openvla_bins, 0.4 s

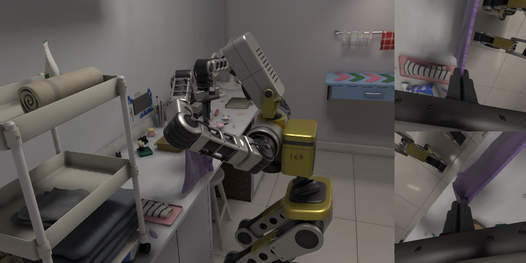R 38 -61 1425, 6 92 38, -86 24 -45, 4. L -36 12 1253, 5 93 37, 93 10 -37, 3. Base. Camera 1492, -6 -93 -37

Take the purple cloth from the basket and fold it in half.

127 129 128 126 127 126 15 128 129 130 128 129 126 0 128 128 128
